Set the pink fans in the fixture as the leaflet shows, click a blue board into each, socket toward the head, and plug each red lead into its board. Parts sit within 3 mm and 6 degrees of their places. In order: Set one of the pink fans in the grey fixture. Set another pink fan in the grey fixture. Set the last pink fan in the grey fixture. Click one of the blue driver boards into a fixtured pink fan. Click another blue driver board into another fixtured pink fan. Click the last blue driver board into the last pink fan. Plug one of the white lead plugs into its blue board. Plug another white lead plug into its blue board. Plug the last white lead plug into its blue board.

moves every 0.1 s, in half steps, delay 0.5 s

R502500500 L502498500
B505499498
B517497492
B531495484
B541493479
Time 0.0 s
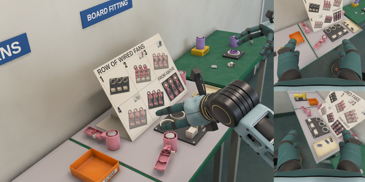C530 R600623535421552468454485588112t519434631i519566631m481566631r481434631e693647527 L523612414470559575593499537112t519566631i519434631m481434631r481566631e592615330

B545492478
B542493480
B531495485
B515498492
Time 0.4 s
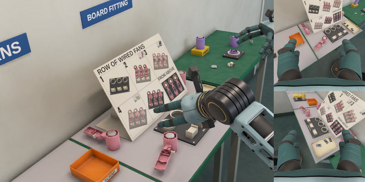C530 R598623539420551470456484589112t519434631i519566631m481566631r481434631e689647530 L519611420471558576594500535112t519566631i519434631m481434631r481566631e584615335

hold
L512496490
hold
hold
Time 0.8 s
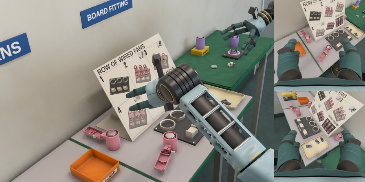C530 R587624555419552474462485591112t519434631i519566631m481566631r481434631e680647537 L500612442477559577596499529112t519566631i519434631m481434631r481566631e564615350

hold
R500500502
hold
hold
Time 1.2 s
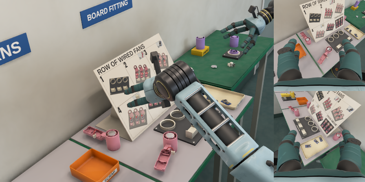C530 R590623553418552475462484591112t519434631i519566631m481566631r481434631e680647537 L503611439476558578596500529112t519566631i519434631m481434631r481566631e563615350

hold
hold
hold
hold
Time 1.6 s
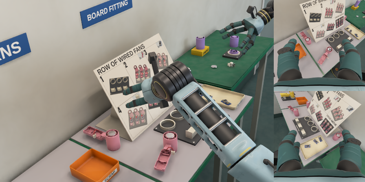C530 R589623554418552475462485591112t519434631i519566631m481566631r481434631e680647538 L502612440477559578596499529112t519566631i519434631m481434631r481566631e563615350

Rt500509500i500491500m500491500r500509500 L507514505498506500500t500490500i500510500m500510500r500490500
Rt500512500i500488500m500488500r500512500 L512532512496512499500t500488500i500512500m500512500r500488500
Rt500511500i500489500m500489500r500511500 L518560524492524498500t500489500i500511500m500511500r500489500
Rt500511499i500490499m500490499r500510499 L522584533490534498500t500489500i500511500m500511500r500489500
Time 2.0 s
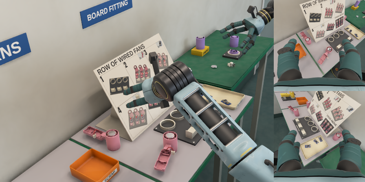C530 R588623554418552475462485591112t519434631i519566631m481566631r481434631e680647538 L501612440477559578596499529112t519566631i519434631m481434631r481566631e563615350

Rt500511500i500489500m500489500r500511500 L528606542486544499500t500489500i500511500m500511500r500489500
Rt500511500i500489500m500489500r500511500 L535618550485548501500t500489500i500511500m500511500r500489500
Rt500511500i500489500m500489500r500511500 L535616550485548501500t500489500i500511500m500511500r500489500e441400509
Rt500505500i500490500m500490500r500510500 L531610539487542502500t500496500i500510500m500510500r500490500e424330526
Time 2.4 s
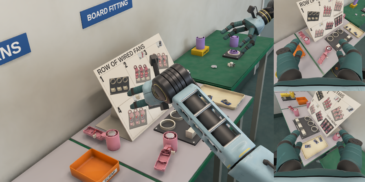C530 R589623554418552475462485591094t519445631i519555632m481555632r481445632e680647538 L503617442482560578597500523094t519555631i519445631m481445631r481555631e563614350

Rt500504500i500496500m500496500r500504500 L521604529487532502500t500496500i500504500m500504500r500496500e416322553
Rt500501500 L515604527489522502500t500499500i500500499m500500499r500500499
Rt500509499i500489499m500489499r500511499 L516596534493516503500t500490499i500512499m500512499r500488499
Rt500501500i500498500m500498500r500502500 L514576531498510502500t500498500i500502500m500502500r500498500
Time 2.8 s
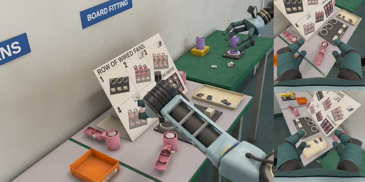C530 R588623554418552475462485591065t519461631i519542631m481542631r481458631e680647538 L510639452507567574600500491065t519540631i519458631m481458631r481542631e556605351

L510548522
Ri500503500m500503500r500497500 L506522513i500497500m500497500
Rt500499500
hold
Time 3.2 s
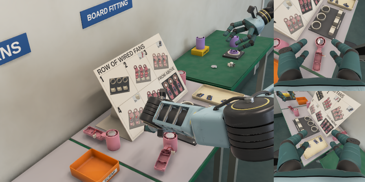C530 R588623554418552475462485591057t519464631i519537631m481537631r481463631e680647538 L513655456516571568598500478057t519536631i519463631m481463631r481537631e542581362

hold
hold
hold
hold
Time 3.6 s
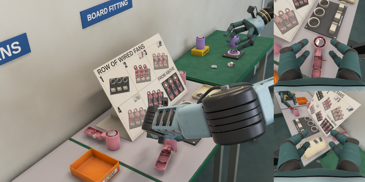C530 R589623554418552475462485591056t519463631i519536631m481536631r481464631e680647538 L514662459517572568597500476056t519536631i519464631m481464631r481536631e538581366

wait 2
R504498499 L502498498
L503498496
hold
L502498498
hold
L502498500
L502500500
L505510505
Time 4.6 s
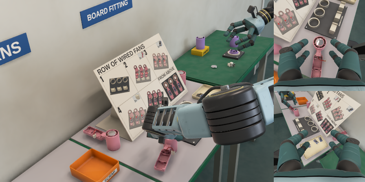C530 R589623554418552475462485591057t519464631i519536631m481536631r481464631e680647538 L514662459517571568597500476056t519536631i519464631m481464631r481536631e538581366

L506524513
L508542524
L510552531498500502500
L510542524
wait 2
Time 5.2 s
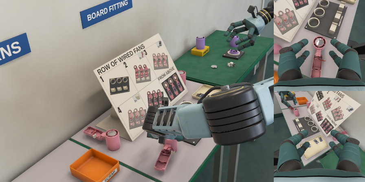C530 R589623554418552475462485591057t519464631i519536631m481536631r481464631e680647538 L514663460517571568597500476056t519536631i519464631m481464631r481536631e537582367

hold
hold
hold
L502506502500494500500
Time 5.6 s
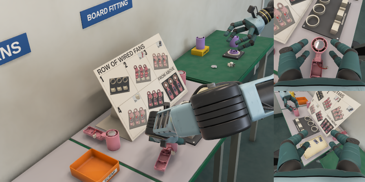C530 R589623554418552475462485591057t519464631i519536631m481536631r481464631e680647538 L515670464517572567597500476056t519536631i519464631m481464631r481537631e533583373

L505514507502488500500
L507518507502484500500
L507516507500484500500
L503510505500488500500
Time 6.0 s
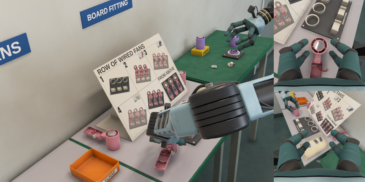C530 R589623554418552475462485591057t519464631i519536631m481536631r481464631e680647538 L516671464516572567597500476056t519536631i519464631m481464631r481537631e533583373

L502504502
hold
hold
hold
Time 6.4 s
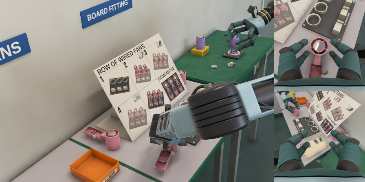C530 R589623554418552475462485591057t519464631i519536631m481536631r481464631e680647538 L516673465512572569599500483056t519536631i519464631m481464631r481537631e532584374

hold
Lt500489500i500511500m500511500r500489500
Lt500496499i500505499m500505499r500495499
Lt500497500i500504500m500504500r500496500
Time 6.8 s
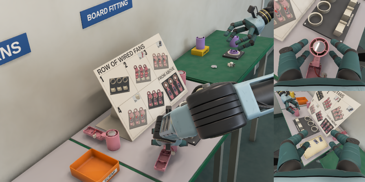C530 R589623554418552475462485591057t519464631i519536631m481536631r481464631e680647538 L516674466509572569599500487056t519536631i519464631m481464631r481537631e532584374

Lt500495500i500505500m500505500r500495500
Lt500495500
Lt500498500i500501500r500495500
Lt500495498i500508498m500507498r500493498
Lt500490497i500516496m500515496r500486496
hold
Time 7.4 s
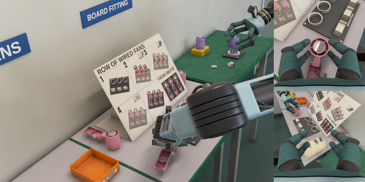C530 R589623554418552475462485591057t519464631i519536631m481536631r481464631e680647538 L516674466509572569599500487043t519530631i519470631m481470631r481530631e532584374

Lt500490498i500517496m500516496r500485496
L502494498t500489497i500518495m500518495r500484495
L500486500t500491498i500516496m500515496r500486496
L500466500t500492498i500514497m500513497r500488497
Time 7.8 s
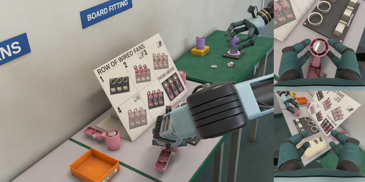C530 R589623554418552475462485591057t519464631i519536631m481536631r481464631e680647538 L516674466509572569599500487040t519528631i519471631m481472631r481528631e532584374

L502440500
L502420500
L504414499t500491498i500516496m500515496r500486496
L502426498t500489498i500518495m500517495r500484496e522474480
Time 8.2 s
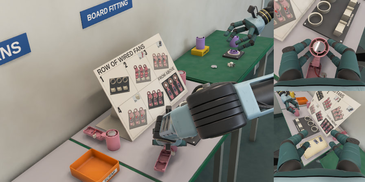C530 R589623554418552475462485591057t519464631i519536631m481536631r481464631e680647538 L516674466509572569599500487038t519527630i519472631m481473631r481527631e532584374

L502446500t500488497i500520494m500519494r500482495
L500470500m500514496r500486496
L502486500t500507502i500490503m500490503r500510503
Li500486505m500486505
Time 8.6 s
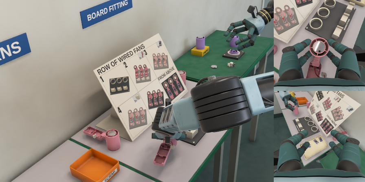C530 R589623554418552475462485591057t519464631i519536631m481536631r481464631e680647538 L516663466509572569599500487039t519527630i519472631m481473631r481527631e535576371

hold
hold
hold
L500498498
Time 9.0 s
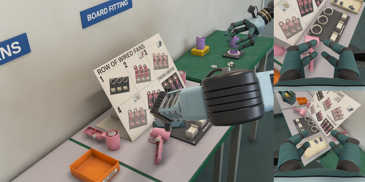C530 R589623554418552475462485591057t519464631i519536631m481536631r481464631e680647538 L516655466509572569599500487013t519518629i519488627m481487627r481513627e538574369

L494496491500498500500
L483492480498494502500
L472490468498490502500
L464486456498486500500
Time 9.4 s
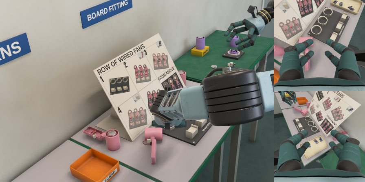C530 R589623554418552475462485591057t519464631i519536631m481536631r481464631e680647538 L516654466509572569599500487033t519525631i519476631m481476631r481525631e538574369

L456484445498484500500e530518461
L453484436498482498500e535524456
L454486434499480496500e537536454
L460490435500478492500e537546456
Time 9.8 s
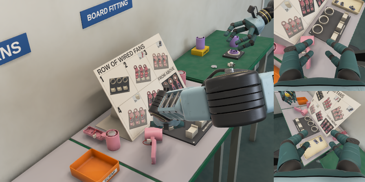C530 R589623554418552475462485591057t519464631i519536631m481536631r481464631e680647538 L513653463507572569599501490033t519525631i519475631m481475631r481525631e539574367

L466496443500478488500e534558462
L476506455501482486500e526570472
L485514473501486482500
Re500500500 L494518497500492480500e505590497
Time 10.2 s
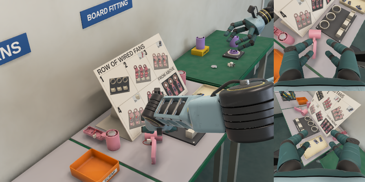C530 R589623554418552474462485591057t519464631i519536631m481536631r481464631e680647538 L504651451500573569600499502033t519525631i519475631m481475631r481525631e545578359

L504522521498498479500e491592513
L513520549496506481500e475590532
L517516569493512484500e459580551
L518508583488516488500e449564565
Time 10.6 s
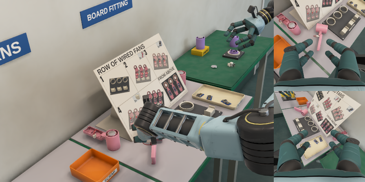C530 R589623554418552475462485591057t519464631i519536631m481536631r481464631e680647538 L499651444499572569599491512033t519525631i519475631m481475631r481525631e550590353

L519500589481520492500e440546578
L519490591476522499500e434528587
L515482589472522507500e436508589
L513474582469522512500e437490592
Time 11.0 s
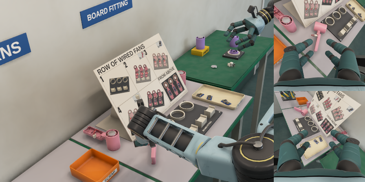C530 R589623554418552475462485591057t519464631i519536631m481536631r481464631e680647538 L501656452510573567597478510033t519525631i519475631m481475631r481525631e547606358

L507468571468518516500e444476589
L501464557468516520500e451466582
L495464546469512524500e459458576
L491464535473508525500e470460561
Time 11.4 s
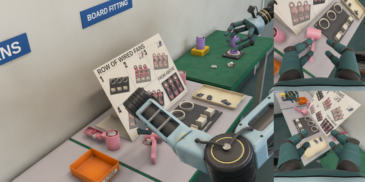C530 R589623554418552475462485591057t519464631i519536631m481536631r481464631e680647538 L504655466518581556597477501033t519525631i519475631m481475631r481525631e537612372

L491468525477504522500e478464549
L491472517482502517500e484468540
L494480509487502514500e488474530
L497486506
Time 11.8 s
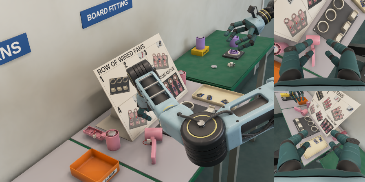C530 R589623554418552475462485591057t519464631i519536631m481536631r481464631e680647538 L504650477514592537599487494033t519525631i519475631m481475631r481525631e528607387

hold
hold
hold
L500510498494500501500t500505500i500494500m500495500r500505500
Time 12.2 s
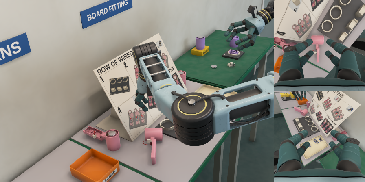C530 R589623554418552475462485591057t519464631i519536631m481536631r481464631e680647538 L502645480504597525600498493033t519525631i519475631m481475631r481525631e524601395

L500524500485500501500t500517500i500483500m500483500r500517500
L500544502475500501500t500523500i500477500m500477500r500523500
L499558504471498502500i500481500m500481500
L502568502475498501500
L502572500483500503500
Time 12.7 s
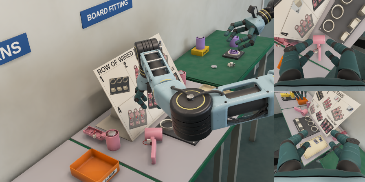C530 R589623554418552475462485591057t519464631i519536631m481536631r481464631e680648538 L502645481502597524600500493034t519525631i519475631m481475631r481525631e524600396

L502562498
L502546498
L502524498
hold
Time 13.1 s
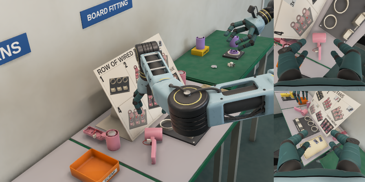C530 R589623554418552475462485591057t519464631i519536631m481536631r481464631e680648538 L501653481501599510600500493077t519548631i519454631m481454631r481546631e523602403

hold
hold
hold
hold
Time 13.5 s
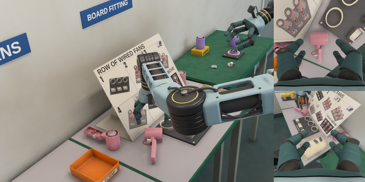C530 R589623554418552475462485591057t519464631i519536631m481536631r481464631e680648538 L501663481500600505600500493082t519549631i519451631m481452631r481548631e524605406

hold
L500514500
L500530500
L500552500500498500500
L500566500
L500564500
L502550500502500502500
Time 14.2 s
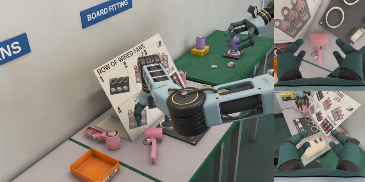C530 R589623554418552475462485591057t519464631i519536631m481536631r481464631e680648538 L502664481500600505600500493082t519549631i519451631m481451631r481548631e524606406

L502530500
hold
hold
hold
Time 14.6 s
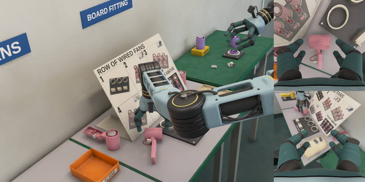C530 R589623554418552475462485591057t519464631i519536631m481536631r481464631e680648538 L501673482500600505600500494082t519549631i519451631m481451631r481548631e525610407

hold
L500498498t500487500i500511500m500511500r500488500
hold
Lt500488500i500511500m500511500r500488500
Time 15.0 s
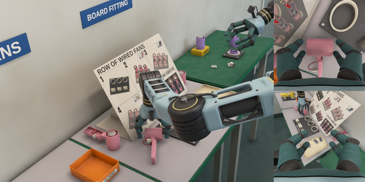C530 R589623554418552475462485591057t519464631i519536631m481536631r481464631e680648538 L501679482499600505600501494082t519549631i519451631m481451631r481548631e525611407

Lt499500500i500504500m500504500r500495500
Lt500499500i500501500m500501500r500499500
Lt500493499i500509499m500509499r500491499
Lt500487499i500517498m500517498r500483498
Lt500485498i500522497m500522497r500478497
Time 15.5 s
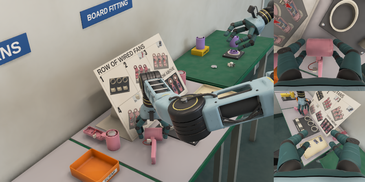C530 R589623554418552475462485591057t519464631i519536631m481536631r481464631e680648538 L501679482500600505600501494063t519538631i519459631m481460631r481539631e525611407

L503490494
L504476491t500487498
L515460476r500480496
L534452460
L550454444500490500500
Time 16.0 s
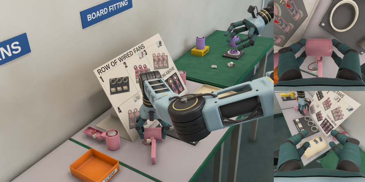C530 R589623554418552475462485591057t519464631i519536631m481536631r481464631e680648538 L501679482500600505600501494059t519536631i519461631m481461631r481536631e525611407

L555464435500472500500
L542478441498452498500
L519488455498436498500
L498494469498426498500
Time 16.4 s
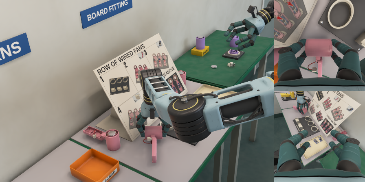C530 R589623554418552474462485591057t519464631i519536631m481536631r481464631e680648538 L504673479499600505600501494059t519536631i519461631m481461631r481536631e525609402

L486496479498424500500
L481496482498422500500
L481496484498424500500
L479496484498424498500
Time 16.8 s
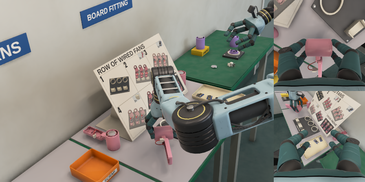C530 R589623554418552475462485591057t519464631i519536631m481536631r481464631e680648538 L511669469498600505598501518059t519536631i519461631m481461631r481536631e526607391

L478496486498424500500
L478496486498422500500
L478496486498422500500
L479496484500422500500
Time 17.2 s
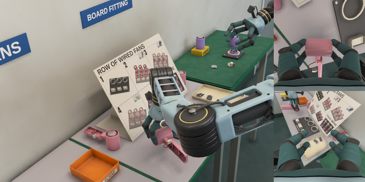C530 R589623554418552475462485591057t519464631i519536631m481536631r481464631e680648538 L508668465497600503580501561059t519536631i519461631m481461631r481536631e527607389

L481496484500424500500
L479498484500424500500
L479498484500424500500
L478496486500422500500
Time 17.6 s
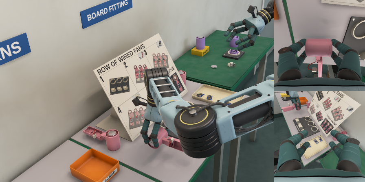C530 R589623554418552475462485591057t519464631i519536631m481536631r481464631e680648538 L503668463497600500543501590059t519536631i519461631m481461631r481536631e527608389

L478496486500422500500e500496500
L480496486500422500500e500496500
L479496484500424500500e500496498
L481502484500428500500
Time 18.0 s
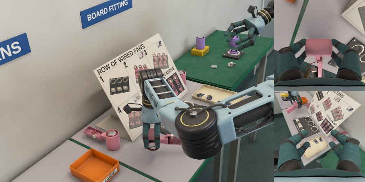C530 R589623554418552475462485591057t519464631i519536631m481536631r481464631e680648538 L499667460498600499497501600059t519536631i519461631m481461631r481536631e527608389

L482510486502434500500
L488522489502448500500
L491534492500466500500
L497532495500484500500
